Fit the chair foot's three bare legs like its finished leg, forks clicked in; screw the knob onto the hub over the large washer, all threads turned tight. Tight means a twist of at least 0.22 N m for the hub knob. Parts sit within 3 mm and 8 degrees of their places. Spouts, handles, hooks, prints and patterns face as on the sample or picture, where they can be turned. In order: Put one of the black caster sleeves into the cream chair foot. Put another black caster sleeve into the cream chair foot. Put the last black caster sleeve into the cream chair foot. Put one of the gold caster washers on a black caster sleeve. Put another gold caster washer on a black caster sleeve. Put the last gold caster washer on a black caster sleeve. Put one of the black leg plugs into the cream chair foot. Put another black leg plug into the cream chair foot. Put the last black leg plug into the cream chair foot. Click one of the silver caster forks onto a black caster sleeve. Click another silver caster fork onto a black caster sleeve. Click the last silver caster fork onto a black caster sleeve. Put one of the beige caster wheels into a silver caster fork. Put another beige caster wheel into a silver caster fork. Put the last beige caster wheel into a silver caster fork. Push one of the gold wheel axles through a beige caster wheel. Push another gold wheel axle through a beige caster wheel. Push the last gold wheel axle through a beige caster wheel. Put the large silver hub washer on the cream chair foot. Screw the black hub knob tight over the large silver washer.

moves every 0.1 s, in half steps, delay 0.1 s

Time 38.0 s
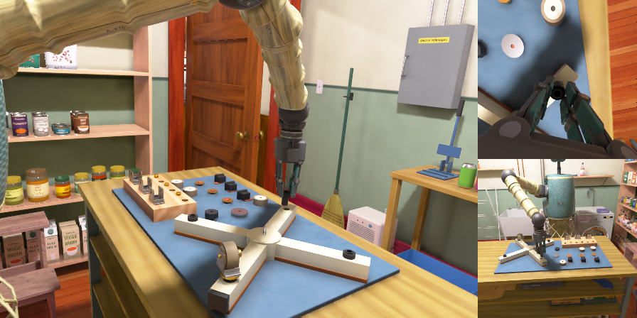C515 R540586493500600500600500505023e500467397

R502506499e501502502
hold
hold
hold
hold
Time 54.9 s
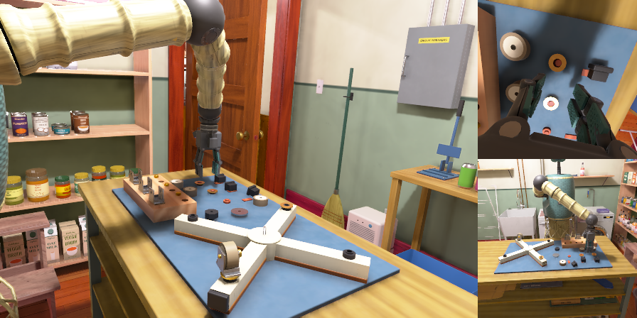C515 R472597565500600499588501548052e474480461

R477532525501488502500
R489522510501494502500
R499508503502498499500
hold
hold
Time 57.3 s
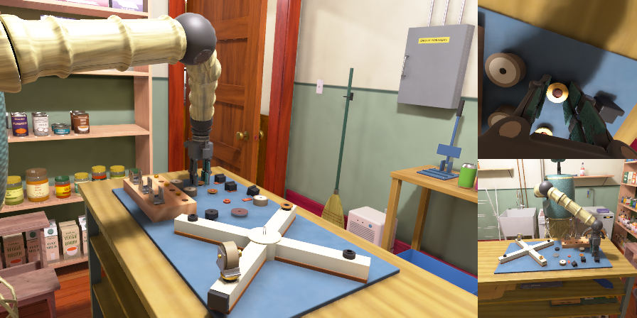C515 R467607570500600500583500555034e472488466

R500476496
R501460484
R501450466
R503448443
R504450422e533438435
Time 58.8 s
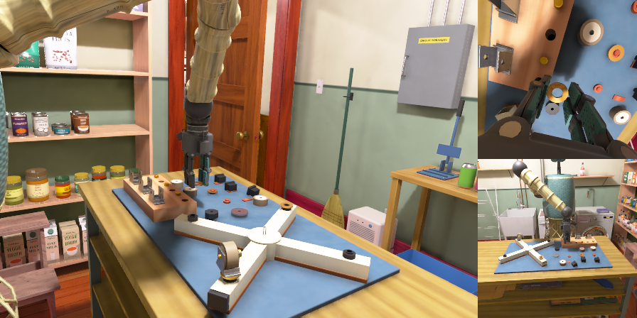C515 R472588504500600501584500555034e489450414

R508500389e511476414
R506502390e510480415
R506506395e507484419
R505512402e506490426
R506516421
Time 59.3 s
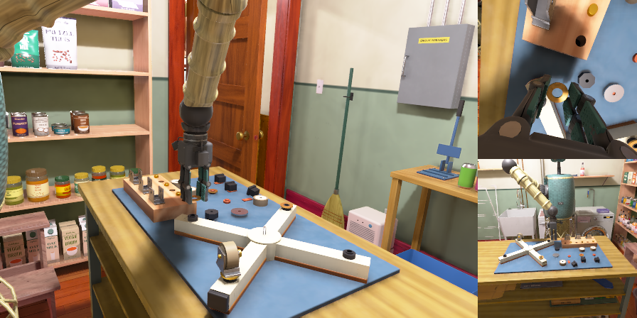C515 R474589474500600501584500555034e491445391

R503520443
R502518468
R501514488
hold
hold
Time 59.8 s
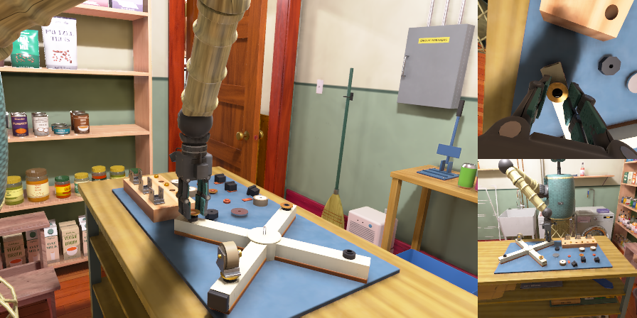C515 R474593466499600500584501555034e492446387

hold
hold
hold
R500500500
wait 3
R498502501
R498504501
R500504500
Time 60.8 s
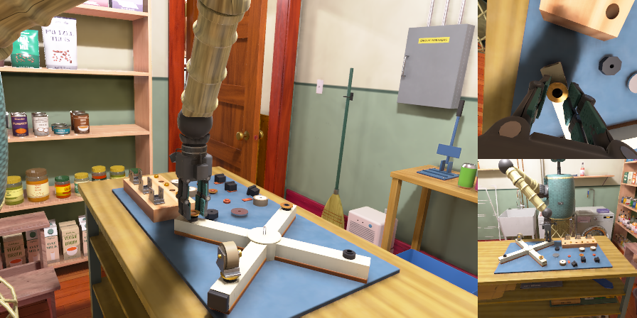C515 R474593466499600500584501555034e492446387

R500504500
R500506500
R500506500
R498504501
R498504501
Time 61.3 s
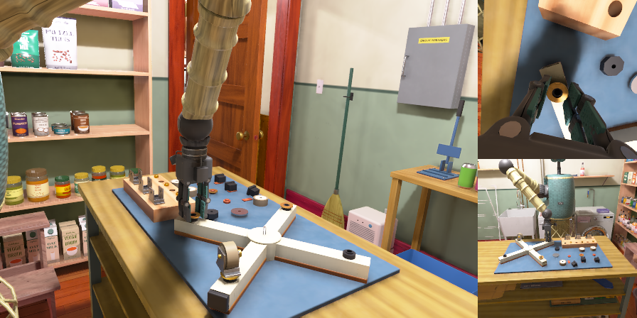C515 R474595466499600500584501555034e492447388

hold
hold
R500500500500500500516
hold
R498500501
hold
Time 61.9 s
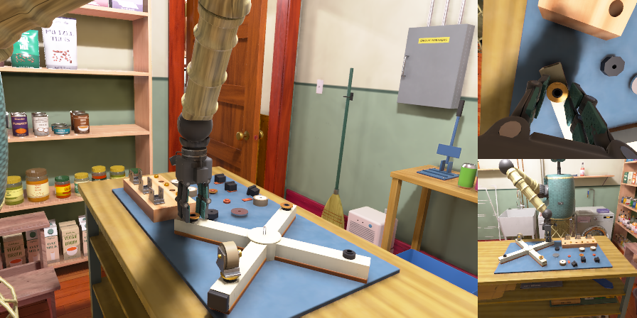C515 R474595466499600500584501555050e492447388

hold
hold
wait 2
R499490507
R501480515e497496495
R503474538e497498508
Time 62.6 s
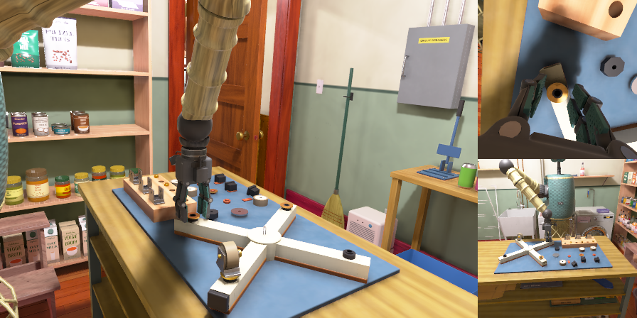C515 R474594467499600500584501555050e492446388

R504474563e496500533
R506482584e498506555
R508492598500500500503e498516570
R508498603e498522574
R509500600e496526573
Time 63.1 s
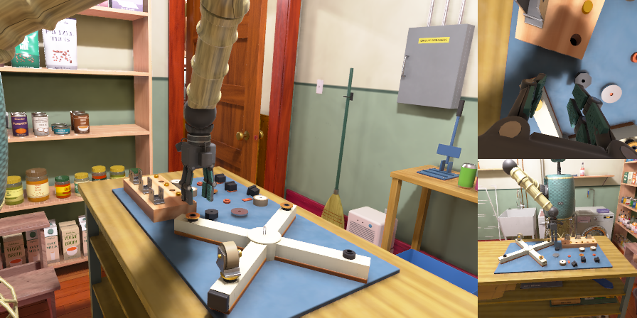C515 R476589488499600499584501555053e491449403

R509502600e494528574
R507504601e493530572
R508504603e491534573
R510508602e490538574
R509512600e487538573
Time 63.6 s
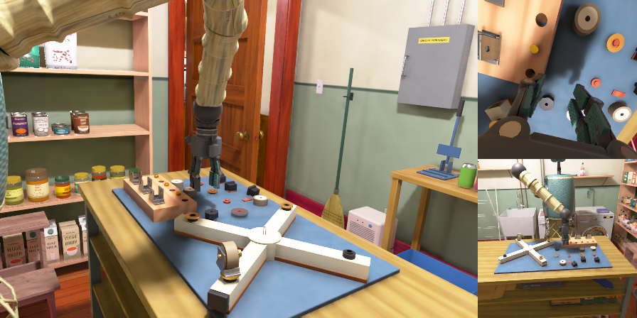C515 R478590515499600499584501555053e489459424

R509514600e485544574
R508522598e484550572
R508530594e482556573
R508540576
R506544557
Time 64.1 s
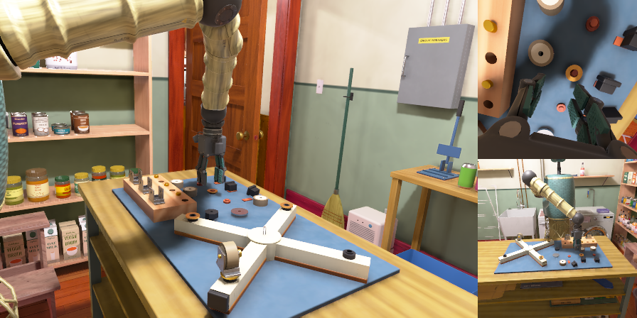C515 R480596542499600499584501555053e485473444

R502534532
R502522513
R501510502
R502504499
hold
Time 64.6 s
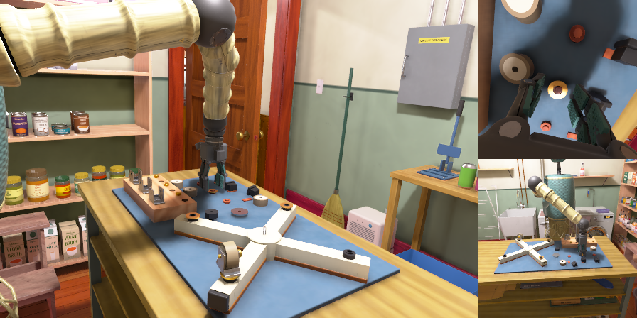C515 R481603549499600500584501555053e483478448

hold
hold
R502508499
R502516499
R500516500
R500512500
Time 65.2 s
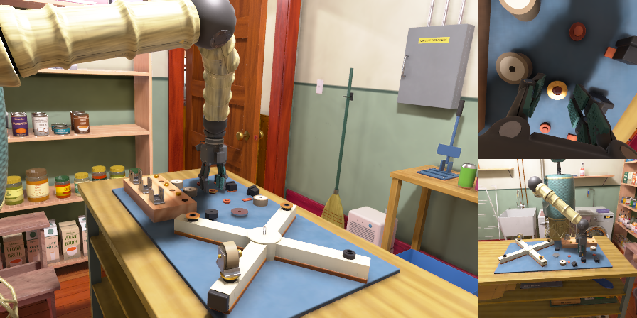C515 R481605549499600500584500555053e484480449

R500506500
hold
R500500500500500500460
R500500500500500500460
R499500498500500500460
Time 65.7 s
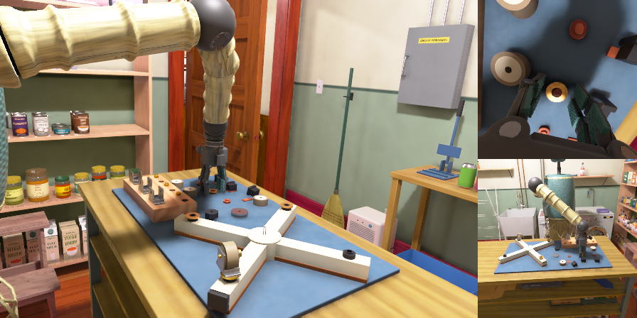C515 R481607549499600500584500555049e484480449

R499500498500500500460
hold
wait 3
R500490500
R501478497e505492491
R508460489e508480480
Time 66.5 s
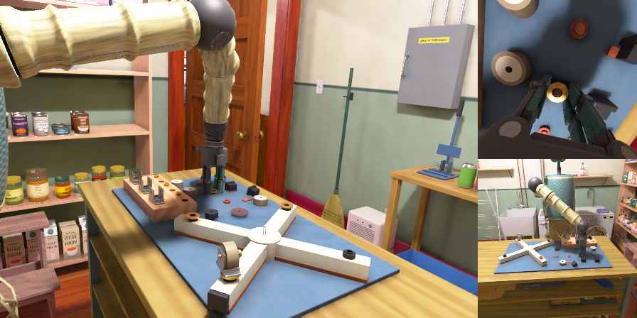C515 R481605548499600500584500555033e484479448

R517450476e511466468
R528444457e518460451
R540450440e524460435
R553460425e528466426
R558472418e528472422
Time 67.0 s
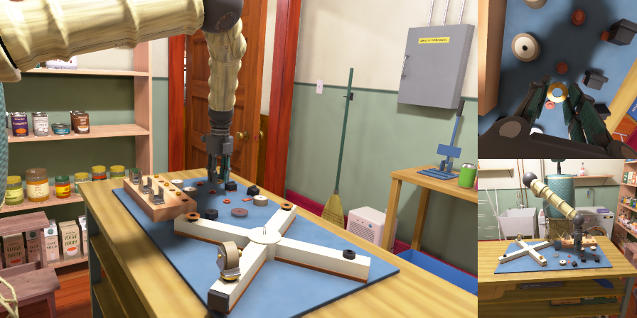C515 R489592537500600501584500555033e489469433

R561480415e528480420
R560484413e527484418
R559490411e525488419
R562492412e521492421
R562494412e519496420
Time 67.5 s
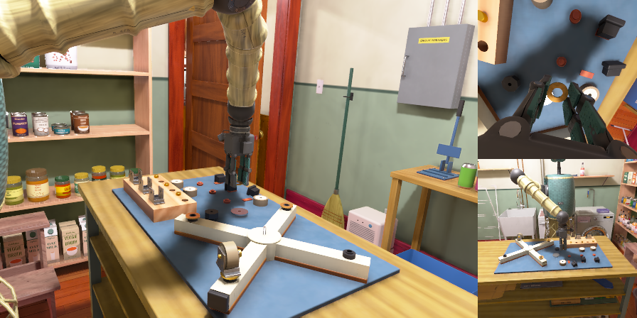C515 R506588514499600501584500555033e496464410

R562496412e517498421
R562496412e515500421
R562496412e512500421
R562498412e510504424
R562500412e508506425
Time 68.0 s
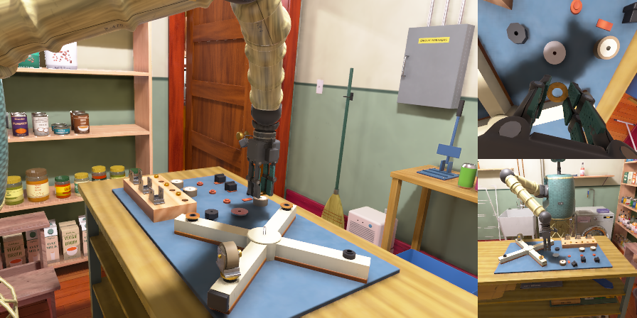C515 R523587489499600501584500555033e500464388

R560502413e506508430
R560500413e503508429
R560500413e502512432
R560500413e500512431
R562500412e499514434
